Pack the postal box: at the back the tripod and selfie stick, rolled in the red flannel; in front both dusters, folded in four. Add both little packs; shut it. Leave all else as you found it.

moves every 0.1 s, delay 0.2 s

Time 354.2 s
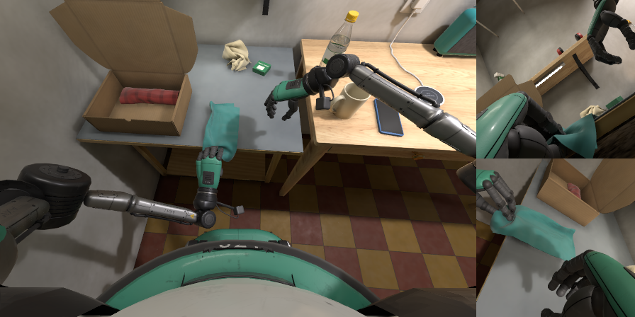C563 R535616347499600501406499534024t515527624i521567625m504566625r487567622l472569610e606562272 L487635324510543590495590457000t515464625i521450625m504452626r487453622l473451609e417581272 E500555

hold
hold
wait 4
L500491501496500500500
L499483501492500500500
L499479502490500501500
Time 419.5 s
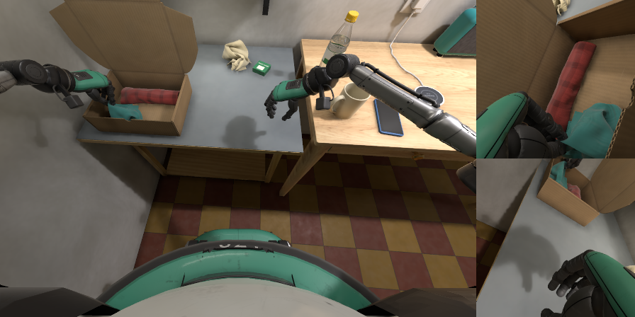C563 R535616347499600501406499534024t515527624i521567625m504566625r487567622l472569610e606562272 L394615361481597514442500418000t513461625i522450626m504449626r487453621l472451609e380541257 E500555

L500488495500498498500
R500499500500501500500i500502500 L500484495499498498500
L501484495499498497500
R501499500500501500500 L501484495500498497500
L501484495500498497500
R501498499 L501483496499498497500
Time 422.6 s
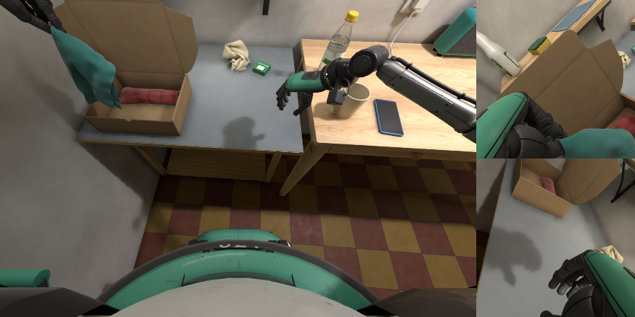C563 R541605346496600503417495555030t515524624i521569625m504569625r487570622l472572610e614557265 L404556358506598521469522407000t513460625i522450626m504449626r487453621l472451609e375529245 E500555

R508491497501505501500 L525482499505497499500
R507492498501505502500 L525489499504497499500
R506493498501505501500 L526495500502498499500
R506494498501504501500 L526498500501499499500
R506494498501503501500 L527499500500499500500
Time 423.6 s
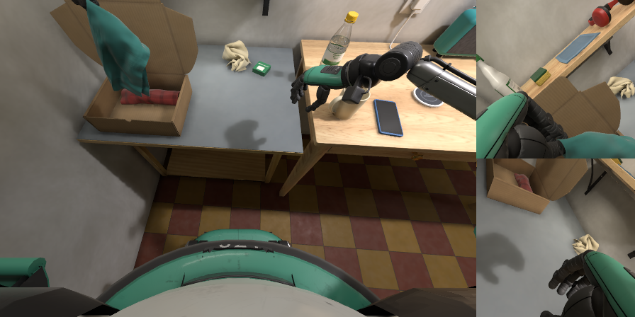C563 R549598344492599508428488568030t515524624i521569625m504569625r487570622l472572610e621552257 L431545358507595530477531408000t513460625i522450626m504449626r487453621l472451609e377529252 E500555

R504495499501503501500 L532500498e508498519
R505496499501503501500 L533500498500499500500e510497521
R505496498501503501500 L533499499500499500500e510499521
R504496498501503501500 L533500499500499500500e512499522
R504496499501503501500 L532500498500498500500
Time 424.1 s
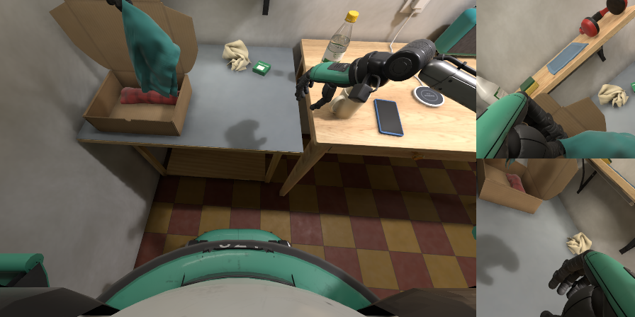C563 R551595343491599510431486571030t515524624i521569625m504569625r487570622l472572610e623549254 L448544357506595530480531407000t513460625i522450626m504449626r487453621l472451609e381528262 E500555

R504496499501503501500 L532500498
R503497498501503501500 L531500499500499500500
R503497498501503501500 L530500499500499500500
R504497499501502501500 L529501499
R504497499 L528502499
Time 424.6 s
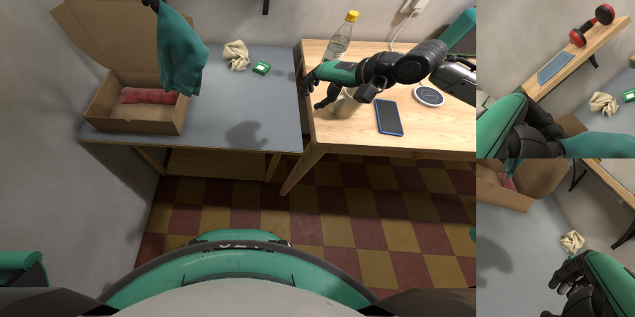C563 R553593342489599513436483575030t515524624i521569625m504569625r487570622l472572610e625547251 L466544356505595530482531406000t513460625i522450626m504449626r487453621l472451609e388528274 E500555

R504497499500501500500 L528503499499500500500
R504498499500502501500 L528505499e518497517
R503498499501502501500 L527507499499500500500
R503498498501502500500 L527508499
R504498498 L527511499499500500500
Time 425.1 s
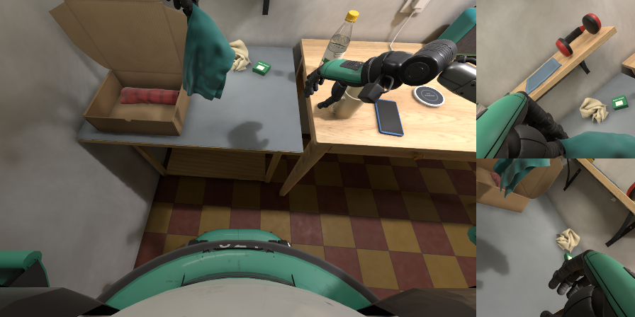C563 R555592342488598514439482577030t515524624i521569625m504569625r487570622l472572610e626545249 L481546356505596529483529406000t513460625i522450626m504449626r487453621l472451609e398528284 E500555

R504498499500502500500 L526512499
R503498499501502501500 L526513499499500500500
R503498499 L526513500
R503498499500501500500 L526514499499500500500e522502512
R503498499500502500500 L525515499e520501510
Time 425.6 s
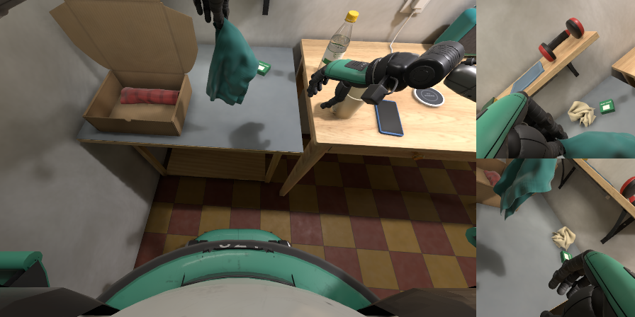C563 R557591341488598516442480579030t515524624i521569625m504569625r487570622l472572610e627543247 L495552355505596527483528406000t513460625i522450626m504449626r487453621l472451609e408529292 E500555

R503499499501502501500 L525515499499500500500
R502499499 L523514499
R501500499500501500500 L515509499
hold
hold
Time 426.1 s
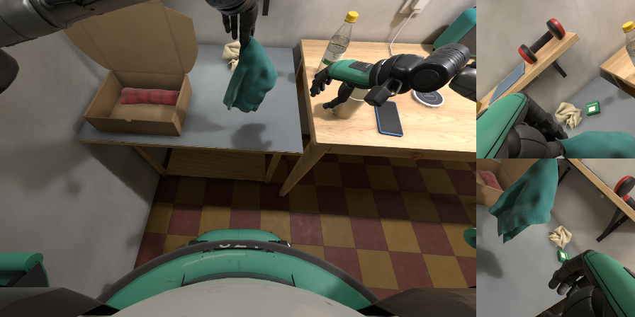C563 R558591341488598517444479580030t515524624i521569625m504569625r487570622l472572610e627542245 L509560355504597525483526405000t513460625i522450626m504449626r487453621l472451609e419531298 E500555

hold
hold
hold
hold
hold
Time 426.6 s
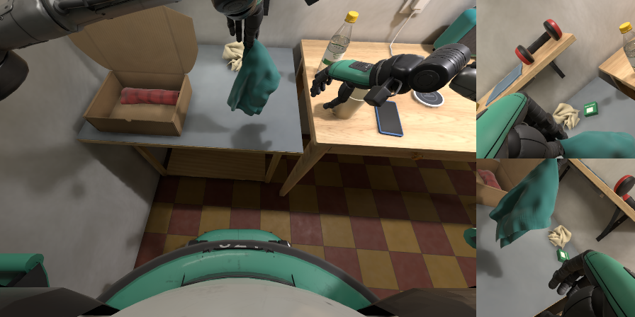C563 R558591341488598517444479580030t515524624i521569625m504569625r487570622l472572610e627542245 L510561355504597526483526405000t513460625i522450626m504449626r487453621l472451609e420532298 E500555

R500499500
hold
hold
hold
hold
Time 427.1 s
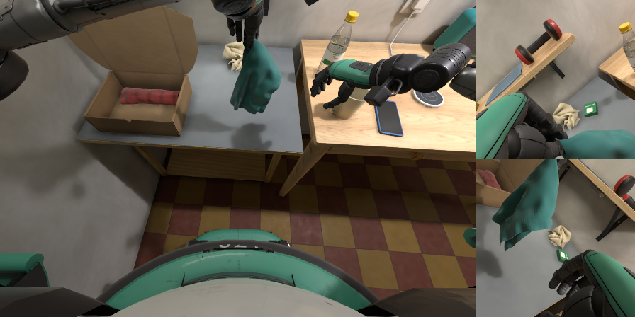C563 R558591341488598517444479580030t515524624i521569625m504569625r487570622l472572610e627542245 L510561355504597526483526405000t513460625i522450626m504449626r487453621l472451609e420532298 E500555

hold
hold
hold
hold
hold
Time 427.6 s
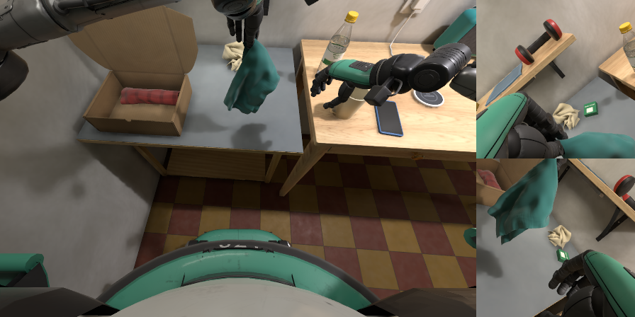C563 R559591341488598517444479580030t515524624i521569625m504569625r487570622l472572610e627542245 L510561355504597526483526405000t513460625i522450626m504449626r487453621l472451609e420532298 E500555

hold
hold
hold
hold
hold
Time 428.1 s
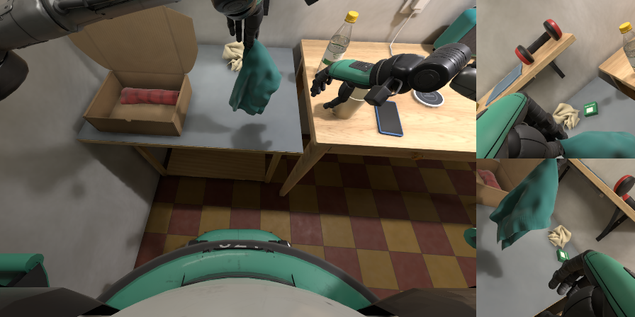C563 R559591341488598517444479580030t515524624i521569625m504569625r487570622l472572610e627542245 L510561355504597526483526405000t513460625i522450626m504449626r487453621l472451609e420532298 E500555

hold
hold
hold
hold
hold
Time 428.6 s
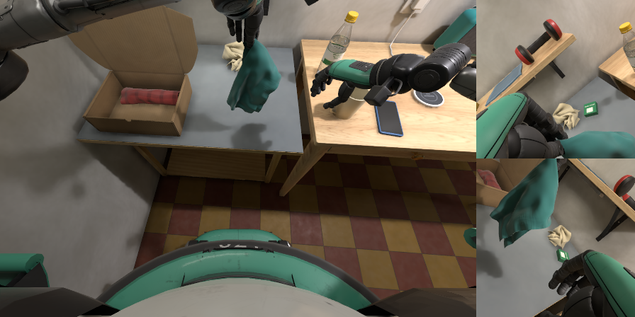C563 R559591341488598517444479580030t515524624i521569625m504569625r487570622l472572610e627542245 L510561355504597526483526405000t513460625i522450626m504449626r487453621l472451609e420532298 E500555

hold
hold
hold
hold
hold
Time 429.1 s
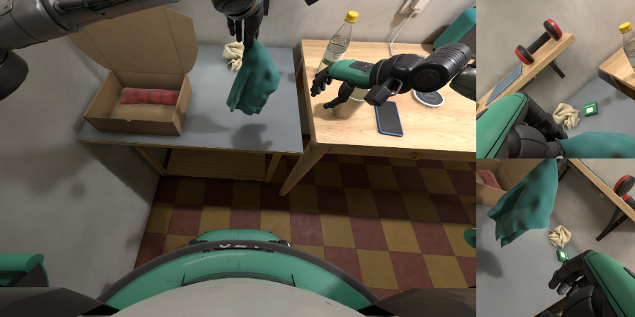C563 R559591341488598517444479580030t515524624i521569625m504569625r487570622l472572610e627542245 L510561355504597526483526405000t513460625i522450626m504449626r487453621l472451609e420532298 E500555

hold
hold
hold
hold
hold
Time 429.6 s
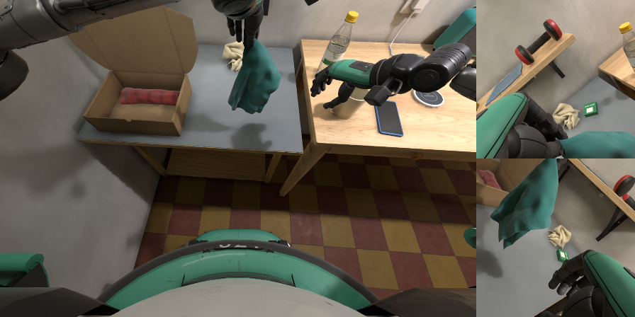C563 R559591341488598517444479580030t515524624i521569625m504569625r487570622l472572610e627542245 L510561355504597526483526405000t513460625i522450626m504449626r487453621l472451609e420532298 E500555

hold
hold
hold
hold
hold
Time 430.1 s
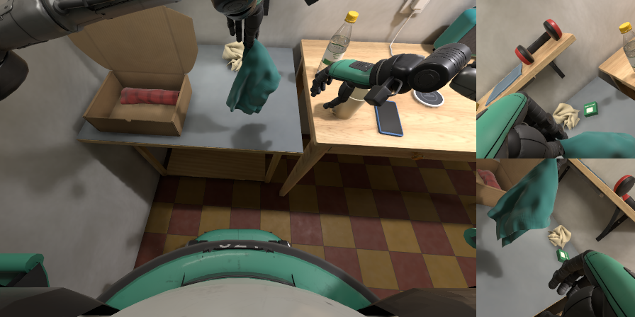C563 R559591341488598517444479580030t515524624i521569625m504569625r487570622l472572610e627542245 L510561355504597526483526405000t513460625i522450626m504449626r487453621l472451609e420532298 E500555

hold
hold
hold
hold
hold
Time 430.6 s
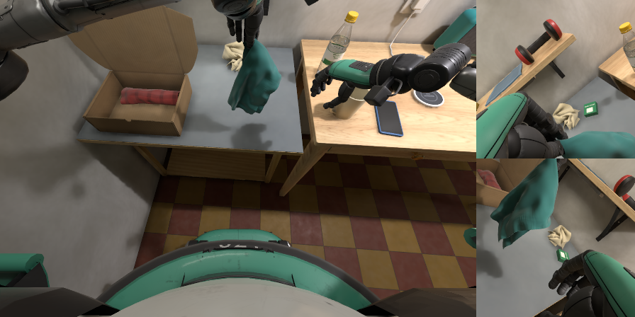C563 R559591341488598517444479580030t515524624i521569625m504569625r487570622l472572610e627542245 L510561355504597526483526405000t513460625i522450626m504449626r487453621l472451609e420532298 E500555

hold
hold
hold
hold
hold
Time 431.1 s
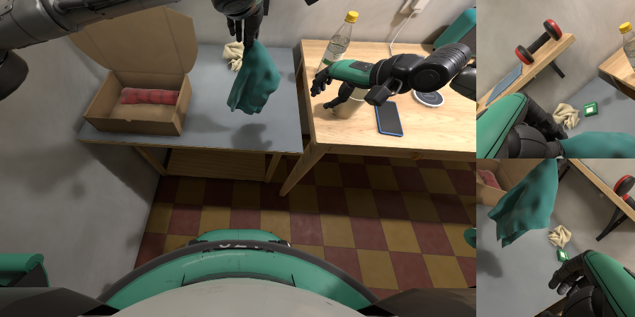C563 R559591341488598517444479580030t515524624i521569625m504569625r487570622l472572610e627542245 L510561355504597526483526405000t513460625i522450626m504449626r487453621l472451609e420532298 E500555

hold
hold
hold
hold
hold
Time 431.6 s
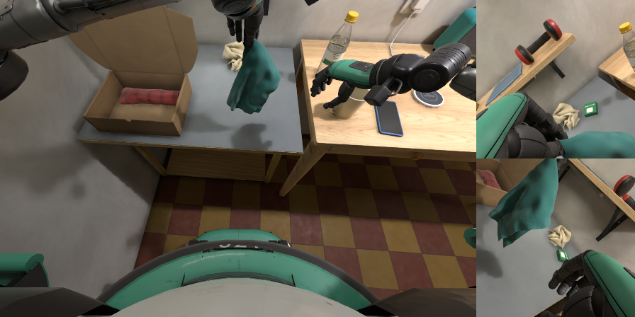C563 R559591341488598517444479580030t515524624i521569625m504569625r487570622l472572610e627542245 L510561355504597526483526405000t513460625i522450626m504449626r487453621l472451609e420532298 E500555

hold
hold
L499507496499500500500
L498514491
L498518490498501500500
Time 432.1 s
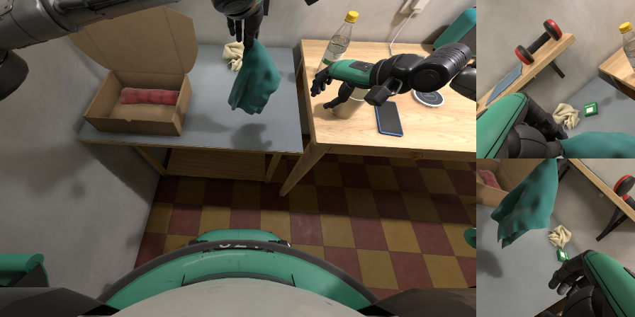C563 R559591341488598517444479580030t515524624i521569625m504569625r487570622l472572610e627542245 L510561355504597526483526405000t513460625i522450626m504449626r487453621l472451609e420532298 E500555

L499517491
L498516492499501501500
L498515493498501501500
L499514495498501500500
L499515496e496504498
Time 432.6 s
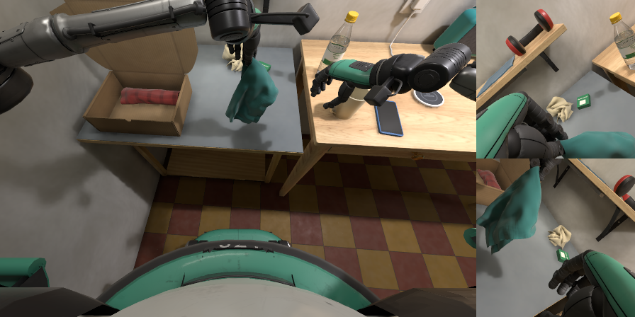C563 R559591341488598517444479580030t515524624i521569625m504569625r487570622l472572610e627542245 L509570350504597523481524405000t513460625i522450626m504449626r487453621l472451609e418536297 E500555

L499514497499501500500e497502499
L498513498498501500500
L498513499499502500500
L498512501500502500500
L499511501500502500500
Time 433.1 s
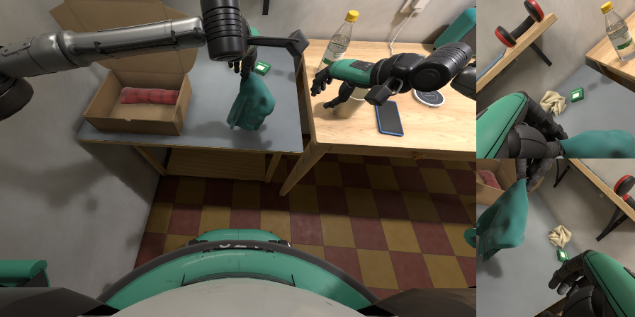C563 R558590341488598517444479580030t515524624i521569625m504569625r487570622l472572610e627542245 L508577348504598520480521404000t513460625i522450626m504449626r487453621l472451609e417538296 E500555

L499511502500502500500
L499511503500503500500
L499511503500503500500
L498510504501504501500
L498509505501505502500
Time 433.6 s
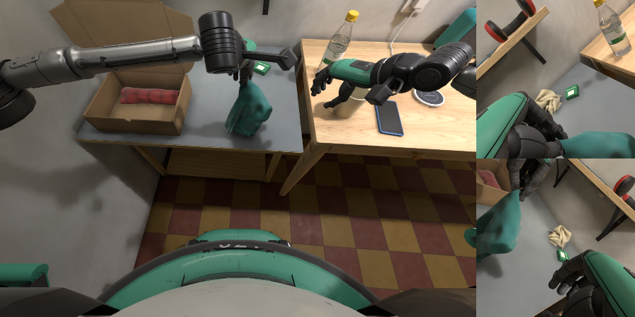C563 R559590341488598517444479580030t515524624i521569625m504569625r487570622l472572610e627542245 L508584349505598520475520405000t513460625i522450626m504449626r487453621l472451609e415541295 E500555

L498509506501506502500
L498509507501506502500
L498509508501506502500
L498509509501506503500
L498509510501507503500
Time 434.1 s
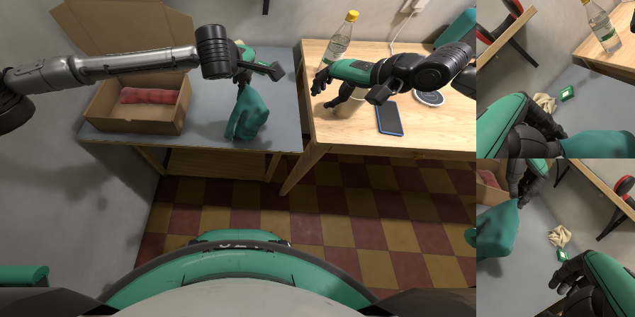C563 R559590341488598517444479580030t515524624i521569625m504569625r487570622l472572610e627542245 L507589352504598521466521408000t513460625i522450626m504449626r487453621l472451609e414543294 E500555

L498508510501507502500
L498508511501506502500e500497500
L498508511501506502500
L498508511502507502500
L497509510502506502500
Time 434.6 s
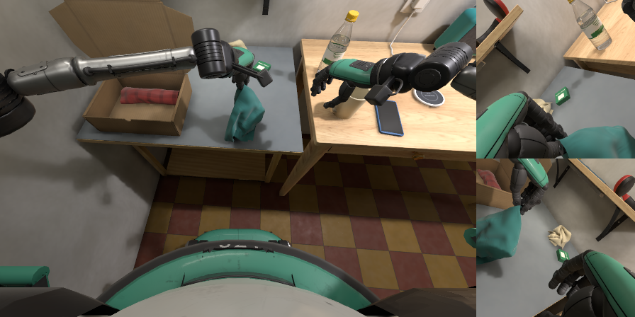C563 R559590341488598517444479580030t515524624i521569625m504569625r487570622l472572610e627542245 L506594357502598522454520413000t513460625i522450626m504449626r487453621l472451609e414543294 E500555

L497508510501506503500
L498508510501507503500
L498508510501507502500
L498508509501507502500
L498508509501507502500
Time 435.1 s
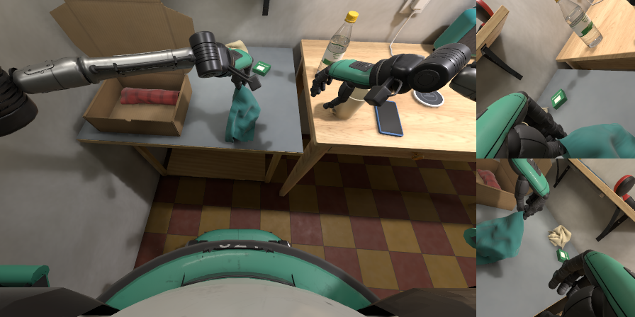C563 R558591341488598517444479580030t515524624i521569625m504569625r487570622l472572610e627542245 L505599363500597524443520420000t513460625i522450626m504449626r487453621l472451609e415543294 E500555

L498508509501507502500
L498508509501507501500
L498508509502507501500
L497508509502506502500
L497508509501507502500
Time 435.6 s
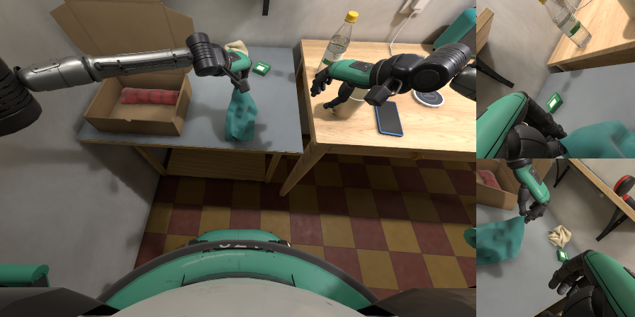C563 R559591341488598517444479580030t515524624i521569625m504569625r487570622l472572610e627542245 L504604368500597525432519429000t513460625i522450626m504449626r487453621l472451609e416543295 E500555

L498508508501507502500
L498508508501507502500
L498508509501507502500
L497508510502507502500e507495504
L498508509502507502500
